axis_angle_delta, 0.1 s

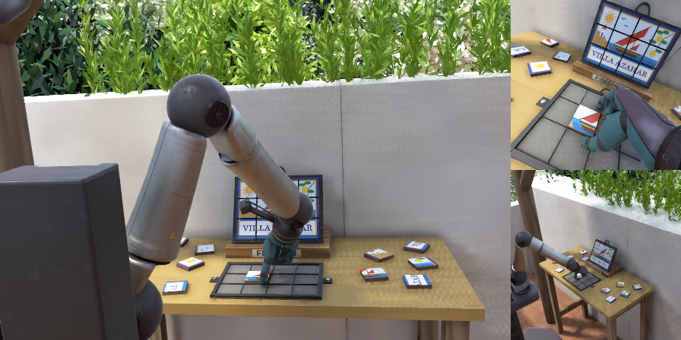R 455 -164 25, 1 35 -94, 100 2 1, 43, tips 15 7 125, 15 86 126, 6 44 73, -10 40 62, -22 40 57. Base. Camera -634 -350 500, 96 17 -20, 16 -98 -6

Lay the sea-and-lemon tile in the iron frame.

position: 0.4 -1.8 2.1; rotation: -0.66 -0.23 -0.72 5.3; gripper: 4.3; thumb: 0.0 0.1 0.0; index: 0.0 0.0 0.0; middle: 0.0 0.0 0.1; ring: 0.0 -0.1 0.2; little: 0.0 0.0 0.1
base: 0.0 0.0 0.0
